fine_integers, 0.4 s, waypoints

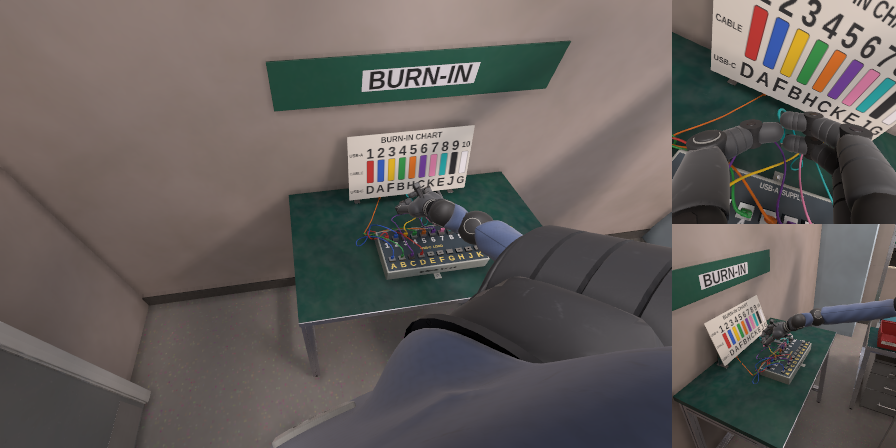R 600 -720 154, 72 -35 -60, -22 -93 29, 0, tips 0 -12 158, 15 5 160, -15 10 160. Base. Head -35 50. Camera 114 -53 954, 53 -36 -77, -57 -82 0
60010,-72003,15413,25227,-1143,11655,0,0,-1226,15815,1517,470,15971,-1517,950,16012,0,0,0,-6096,8739

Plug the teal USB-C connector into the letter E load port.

57388,-71391,16913,26960,6993,13507,107,0,-624,15476,1517,20,15685,-1517,336,15689,31,65,3,-6075,8730
